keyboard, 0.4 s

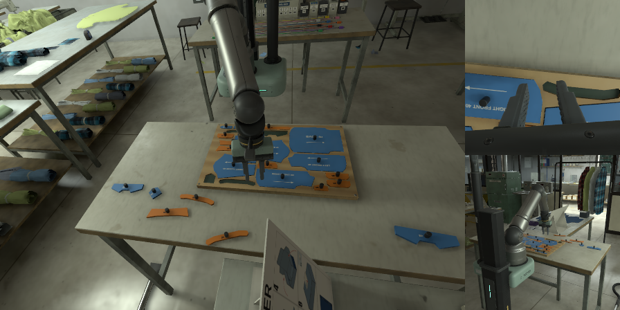R 0 548 451, 0 99 -14, -100 0 -1, 33. Base. Camera 616, -9 71 70, 99 12 0

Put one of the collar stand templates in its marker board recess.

> a53 f1 s92 k7
